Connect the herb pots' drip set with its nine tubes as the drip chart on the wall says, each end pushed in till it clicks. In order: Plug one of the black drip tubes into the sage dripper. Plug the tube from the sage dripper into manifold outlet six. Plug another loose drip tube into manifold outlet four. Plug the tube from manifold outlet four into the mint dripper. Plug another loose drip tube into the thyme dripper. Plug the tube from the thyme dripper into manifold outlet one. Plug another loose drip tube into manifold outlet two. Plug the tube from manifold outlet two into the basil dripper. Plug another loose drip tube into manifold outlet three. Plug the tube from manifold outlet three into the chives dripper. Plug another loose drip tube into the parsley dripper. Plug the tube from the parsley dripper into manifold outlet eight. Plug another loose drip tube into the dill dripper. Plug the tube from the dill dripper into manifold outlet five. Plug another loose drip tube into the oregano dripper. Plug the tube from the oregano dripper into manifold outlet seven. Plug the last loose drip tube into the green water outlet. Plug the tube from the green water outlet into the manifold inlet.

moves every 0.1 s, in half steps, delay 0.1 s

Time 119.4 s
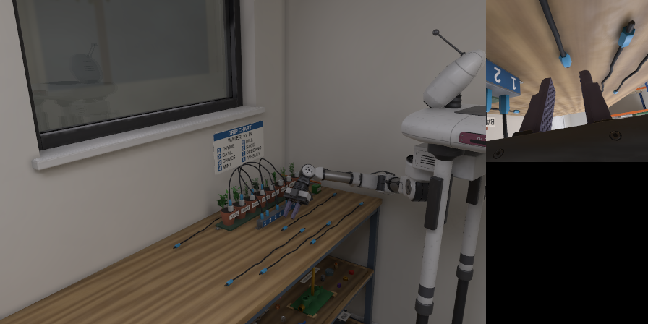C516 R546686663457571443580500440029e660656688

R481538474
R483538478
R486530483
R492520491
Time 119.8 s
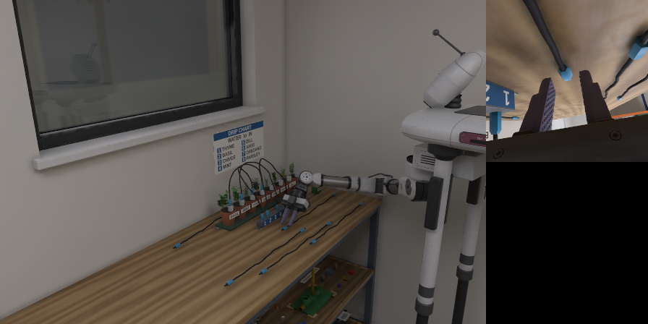C516 R542693659457571444579500439029e658659686

R497512495
R499506498
hold
R499506498502500499471
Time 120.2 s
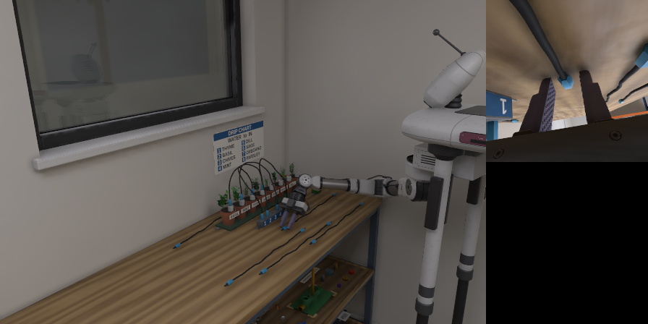C516 R541695658457570444579500439029e657661686

hold
hold
hold
hold
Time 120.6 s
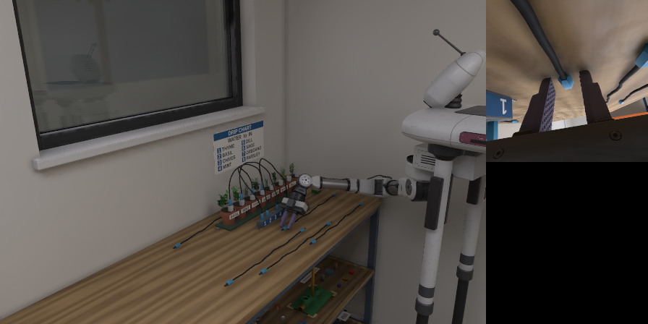C516 R542695657458571444580499440018e657661686

hold
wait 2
R498504501
R497490499
R497472499
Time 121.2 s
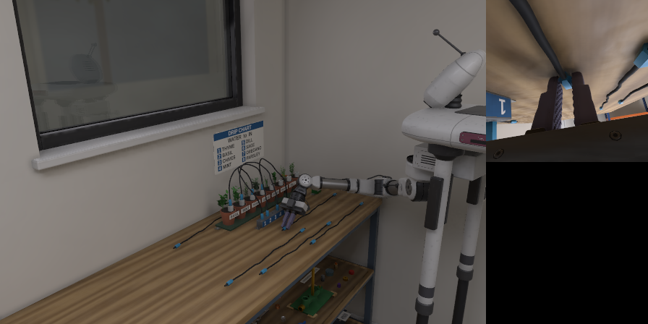C516 R542695657457571444580500439013e657661686

R499456498e499474510
R501454502
R501472502
R500490500
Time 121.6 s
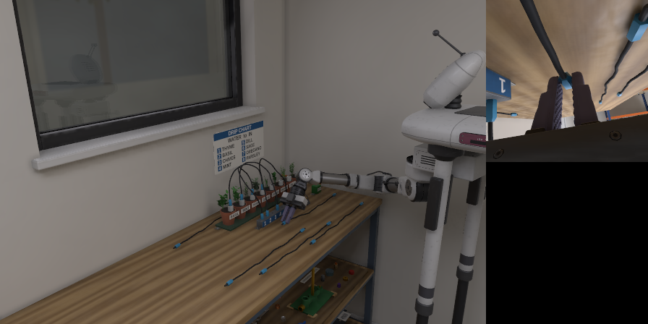C516 R541687657457571445579500439013e656657687

hold
hold
R501498502503496498500
R499494503508490494500
R499490506515482490500
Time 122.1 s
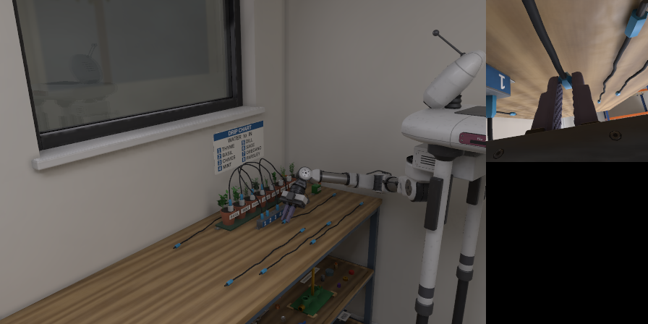C516 R541687657459572444580500441013e656656688

R500490507522476486500
R501486512529468483500
R502484513535462484500
R500482514538458484500e437424496
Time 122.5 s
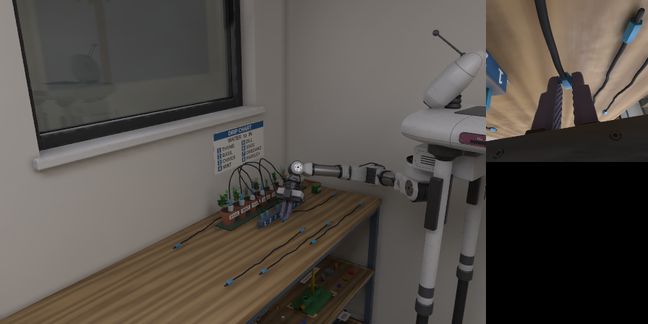C516 R541684660479586453592501460013e644643689

R501482512542458487500
R501482512541460489500
R501482512542460494500
R502484513543458496500
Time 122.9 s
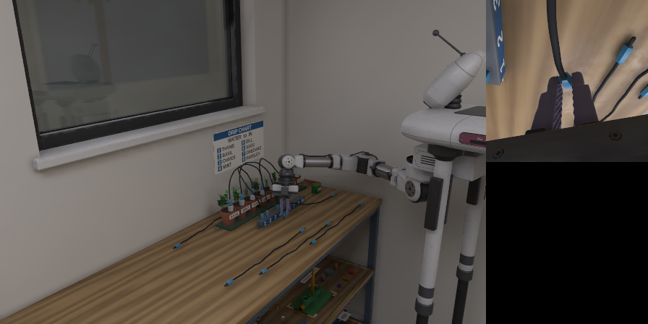C516 R542681662496597476599501488013e634630687

R502484513542458498500
R502484513542460501500e487446492
R503486515541460504500
R503488515542458508500
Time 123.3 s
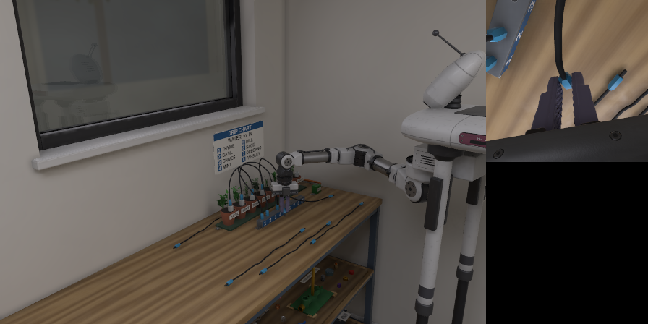C516 R542678665499600501599501514013e631622686

R503492515541458511500
R503496519539460515500
R504500521538460518500
R504502521537460519500e547480512
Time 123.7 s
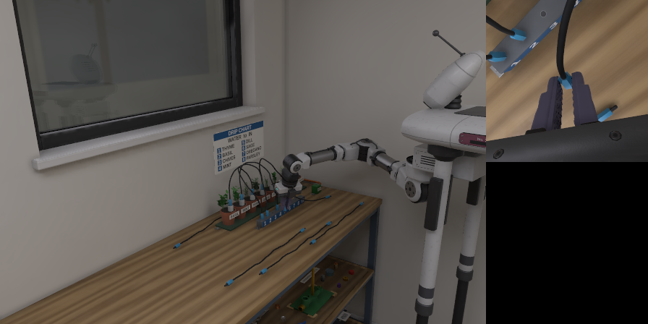C516 R543676669486595527591501542013e634615686

R504502521536460522500e548484511
R503500522533460524500e557492513
R500502522528460524500e562504514
R492504524524466522500e554510512
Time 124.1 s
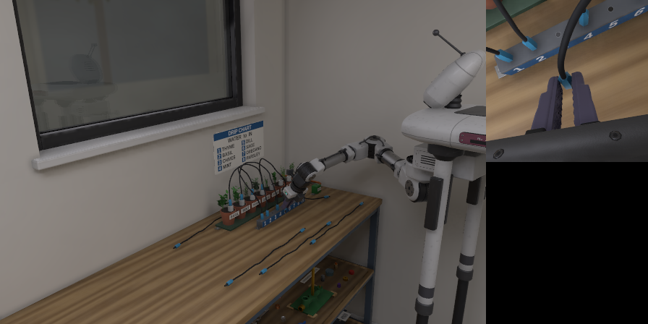C516 R543677673459581542572501569013e647613689

R481508529518474519500e537518509
R467510537511484512500e513520506
R457512541506492508500e491520501
R453512538e477516498
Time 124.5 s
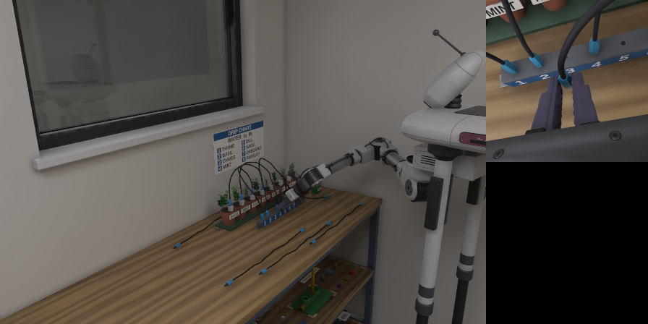C516 R538678679446573542563501578013e651616690

R459512532501498502500e477514498
R471508524e479510497
R481504518e486502497
R491502508e492502498
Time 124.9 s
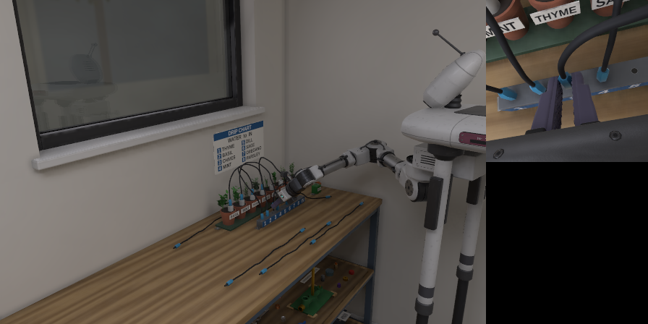C516 R531681685445572542562501579013e647618690

R497500502
hold
hold
hold
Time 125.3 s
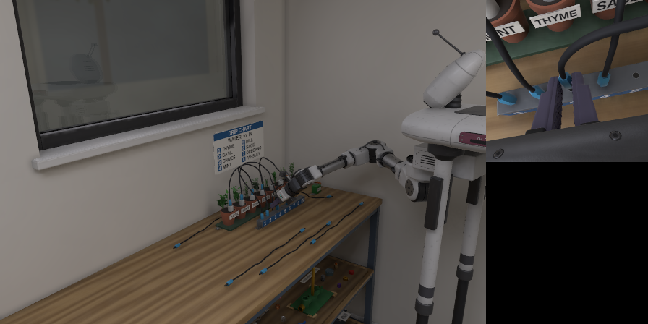C516 R530681686444572542562501579013e646619690

hold
hold
hold
hold
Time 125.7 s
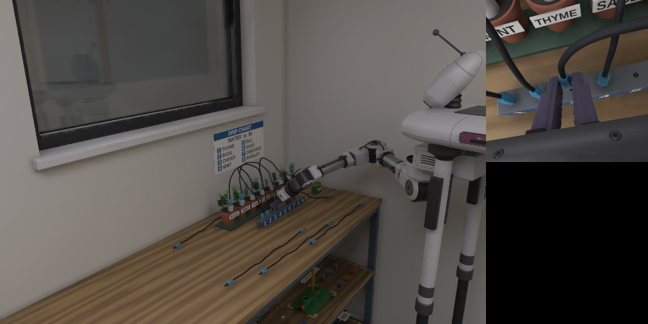C516 R530681686444572542562501579013e646619690

R500506500
R500514500503500501500
R497520499
R499522498
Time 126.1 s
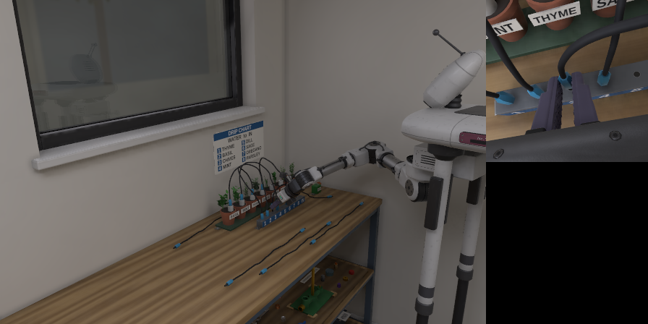C516 R530682686444571543562501579013e646619690

R500520500
R501522502
R500528500499500498500
R498528501
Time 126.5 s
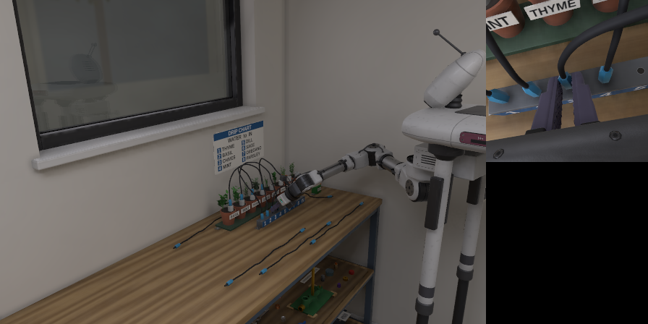C516 R530686685444570544562500579013e646623690

R498532501
R498536501
R498534501
R498538501
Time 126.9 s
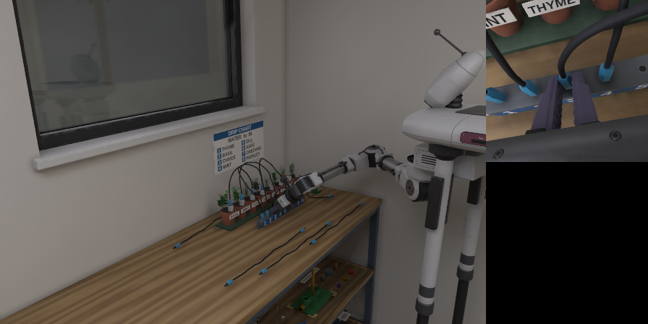C516 R530687685443569545562500578013e646625690

R498540501
R498544501
R498546501
hold
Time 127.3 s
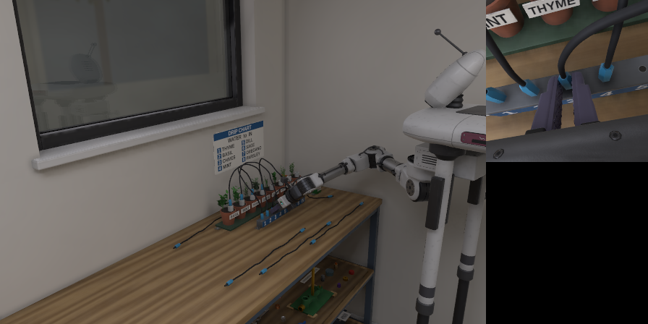C516 R530687685442568545562500579013e646625690

hold
hold
R498548501
hold
R498546501
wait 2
R498532501
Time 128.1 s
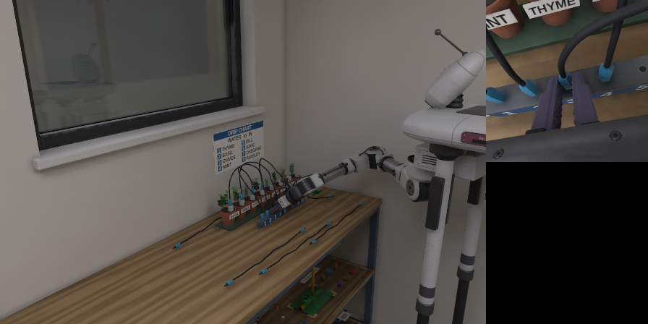C516 R530687686442567546562500579013e646626690

R500516500
R500506500
R500496500
hold
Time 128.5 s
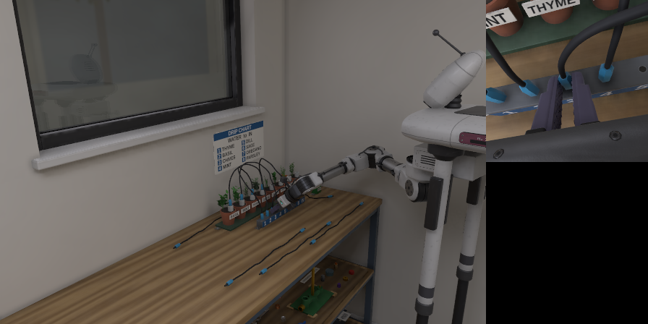C516 R530687686444570544562500579013e646625690

R499496498
hold
hold
R500500500
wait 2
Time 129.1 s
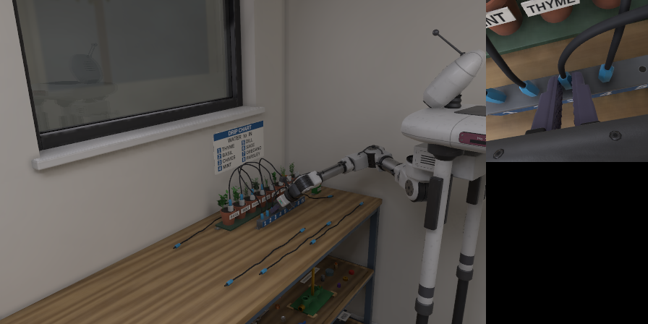C516 R530687686445571543562500579013e646624690

hold
hold
hold
hold
hold
R500500500500500500513
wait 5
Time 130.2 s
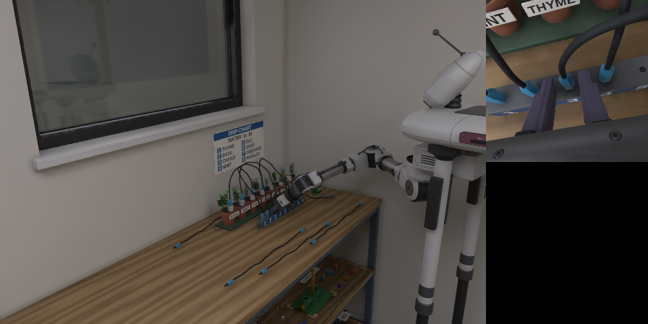C516 R530687686445571543562500579026e646624690

R502498499
R511490491
R522478483499500498500
R544464476497496495500
R562454473493490490503e555454504
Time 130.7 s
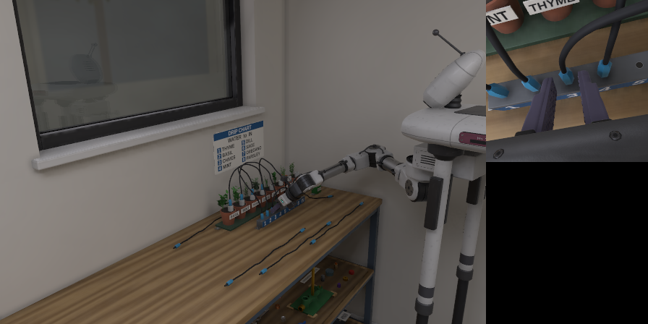C516 R532685684445571543562500579026e647623690

R581446477488482482500e577432499
R592444487482476473500
R596450510479470466500
R591462535479464458500
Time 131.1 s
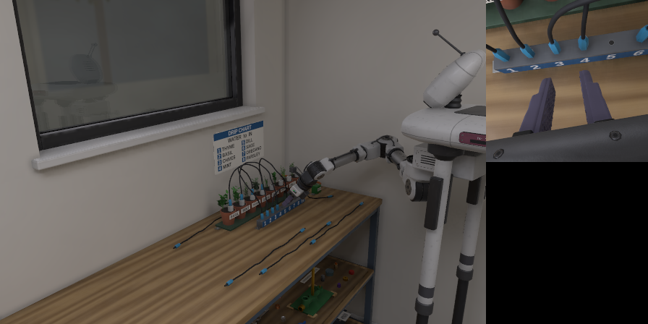C516 R547674680449580532553500585029e661612690

R585476563480462456500
R582488580482460455500
R580496591486460454500e504498499
R578498595488460453500e483492499
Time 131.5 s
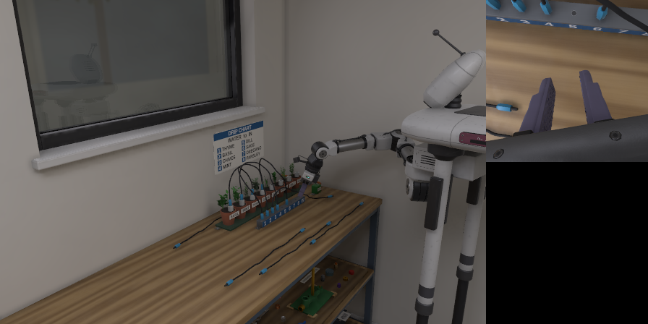C516 R565668691470595510530499596029e673607689

R576498599492462452500e468488499
R576500599497462452500e457490500
R576500599501462451500e456488498
R576502599506462451500e448490498
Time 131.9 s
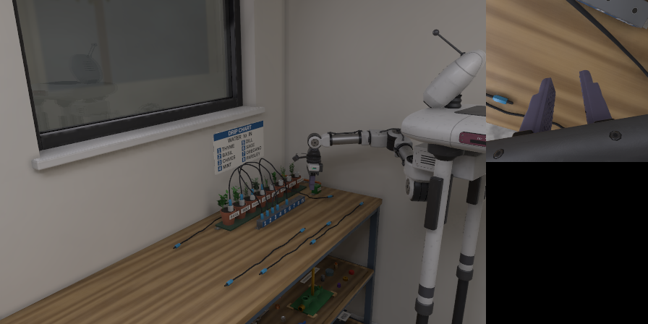C516 R580668710500600499502501600029e668605689

R576506599508462451500e450490497
R570512598511462452500
R562528593517462453500
R551546584518462455500
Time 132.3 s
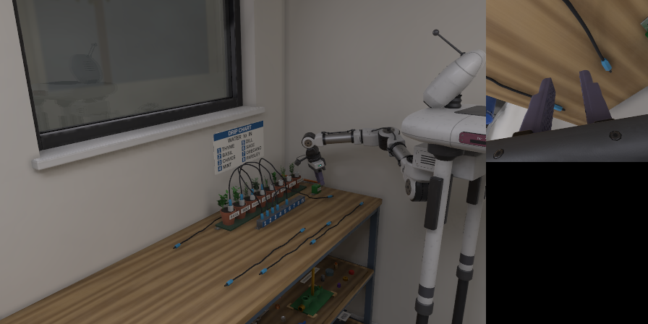C516 R597670732535593509472501596029e657605688

R537560567518466459500
R524564551518470466500e468526502
R516554530515478476500e477518501
R511536517512486485500e488510501
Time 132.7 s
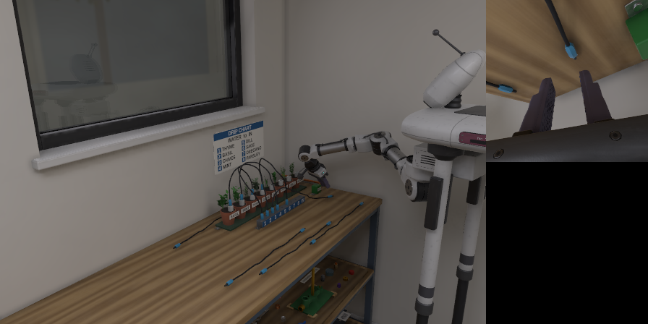C516 R603681743552581527453501588029e651609689

R504518507506492494500
R501508502
hold
hold
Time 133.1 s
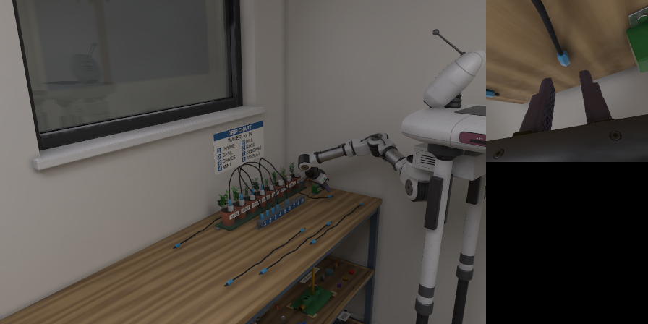C516 R605685745556576535447500585029e650610689

R500502500
R507512503502500499500
R514524507503498498500
R522538512502496496500
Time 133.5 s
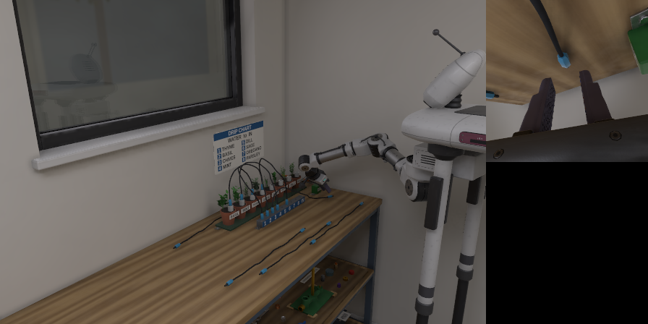C516 R605687745556575535447500585029e650611689

R524544515502496496500
R519538511
R512524507
R505510504
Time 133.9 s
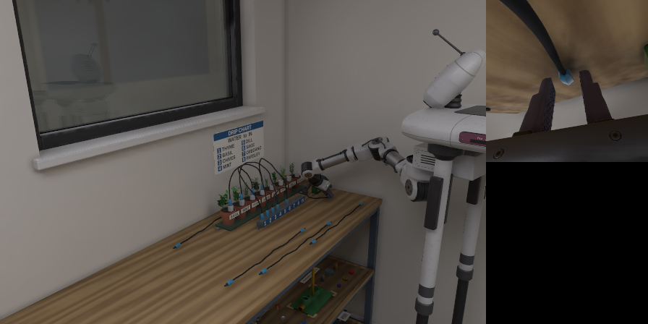C516 R610695748557574537445500584029e652615690

hold
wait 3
R500502500
R499504498500498500500
hold
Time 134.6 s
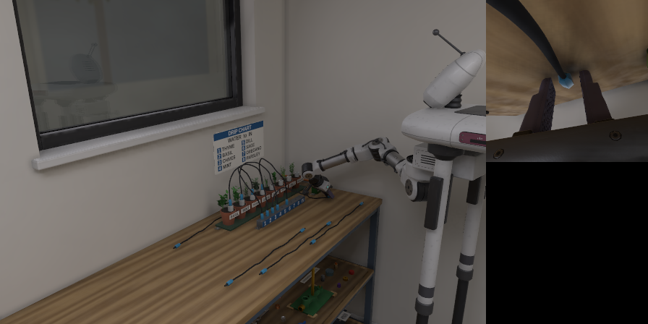C516 R610696748556574537445500584029e652616690

hold
hold
R500500500500500500471
hold
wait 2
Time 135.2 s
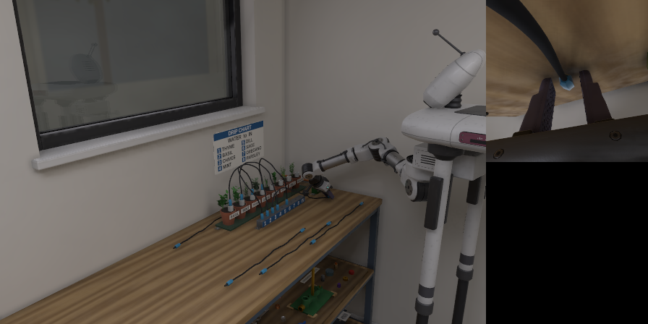C516 R610696748556574538445500583029e652616690

hold
hold
R500492500
R500474500e498478497
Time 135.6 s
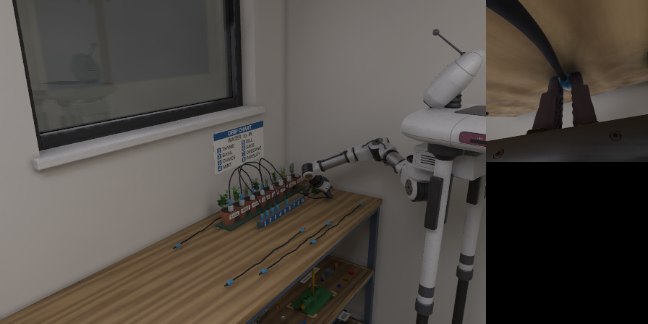C516 R610696748556574538445500583011e652616690

R500460500
R499454498
R500464500
hold
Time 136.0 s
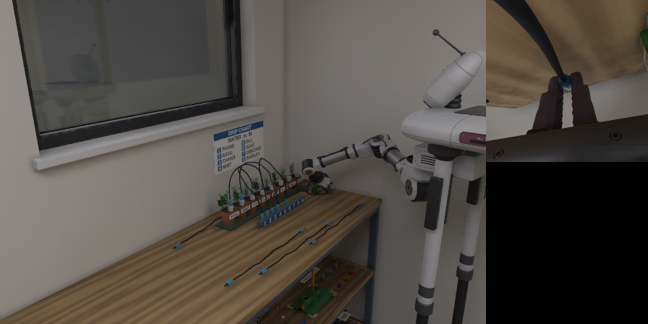C516 R610689748556574538444500583011e653611690

R500496500
hold
hold
R496494498496504505500
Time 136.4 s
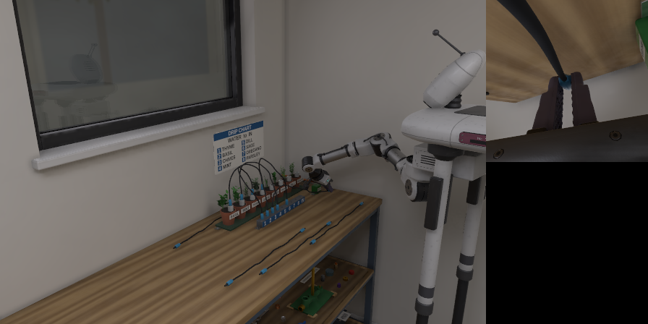C516 R610687748556574538445500583011e653610689

R494484494494510509500
R488472489489516517500
R484460484487522523500
R479448480483530533500
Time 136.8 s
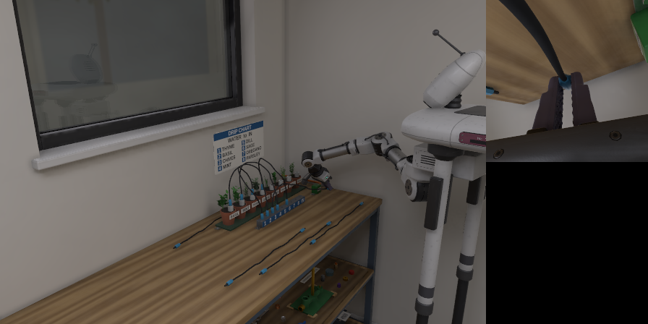C516 R608683746553580529451500587011e654610689

R476444475482534538500e527480497
R472448468484536542500
R468456463487536542500
R464468454490538543500
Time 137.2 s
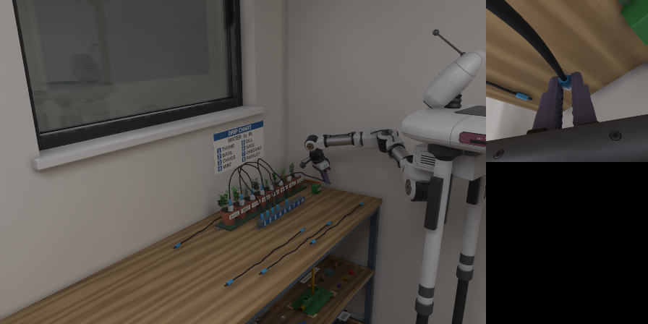C516 R603672741534594510474500596011e659606689

R461476449492538546500
R459482446497536545500e572502496
R459486443498536544500e572500493
R458488441501536545500e573500490
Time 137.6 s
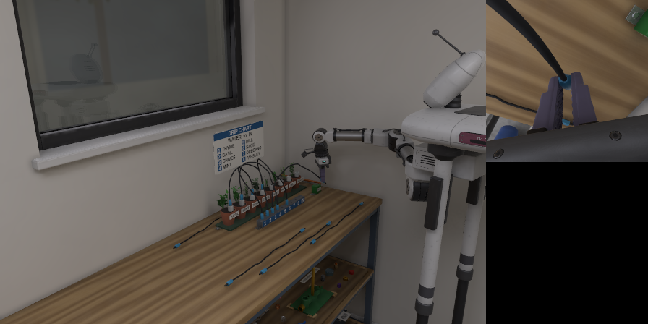C516 R594667729501600501503499600011e675606688

R457488442504538545500
R458488444507538546500
R456488445510536544500
R452490450514536543500e552500484
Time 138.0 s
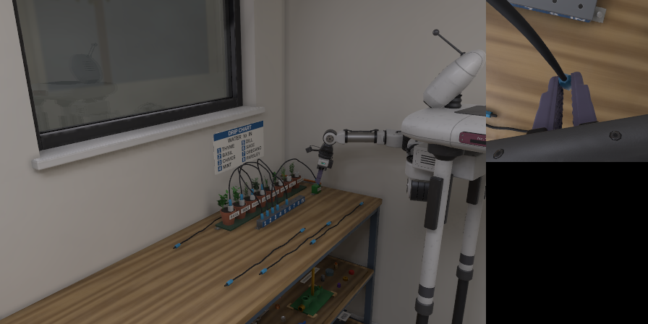C516 R585664718471595509530500596011e689607686

R448492455516536542500e534494487
R442496464517536539500e514492493
R436500476517534537500
R428500493517528529500
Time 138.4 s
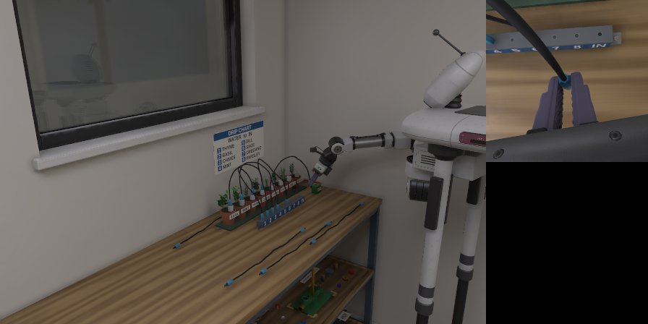C516 R576663711453584527550500587011e693606684

R427500510516520523500
R423500532510512515500e435518522
R421500548506508508500e427516520
R419500559e420514517
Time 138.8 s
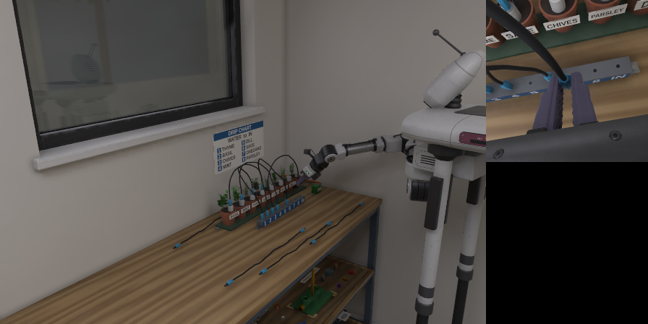C516 R560663714446574541561500580011e684609687

R420500563e418516514
R421500565e416516511
R422500564e418518507
R430500557e425518502
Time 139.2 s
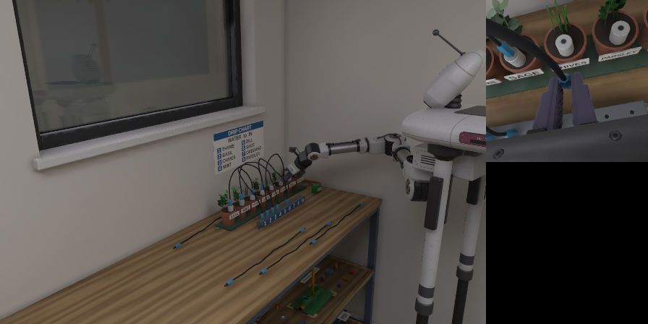C516 R544664726446573542562500579011e667611690

R440500547e437518499
R458500535e453512498
R472498523e469504497
R486500512
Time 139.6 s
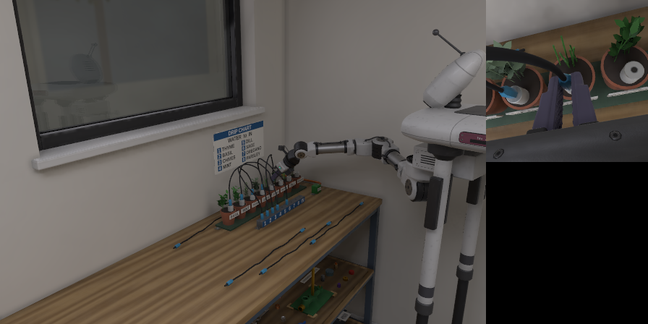C516 R533664735447573542562500579011e653615690

hold
R501500502
hold
hold
